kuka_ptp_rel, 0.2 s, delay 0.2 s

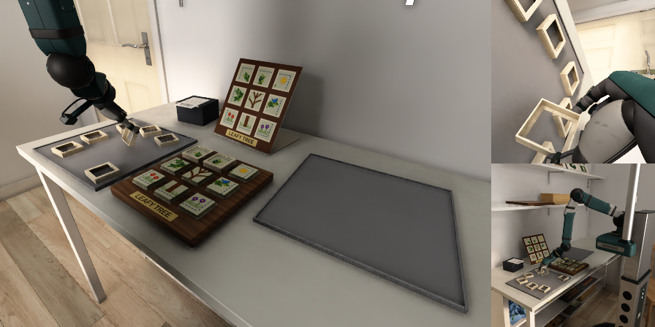R joints -41 59 116 -44 -50, 473 335 80, 57 -12 -82, 20 98 0, 36, tips 15 12 125, 15 83 125, 7 43 68. Torso joints 782. Camera 172 -353 351, 66 57 -50, 66 -75 2

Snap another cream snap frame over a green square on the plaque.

PTP_REL {A1 -1.06, A2 5.42, A3 -2.40, A4 -9.82, A5 -7.88}
GRIP(21.4)
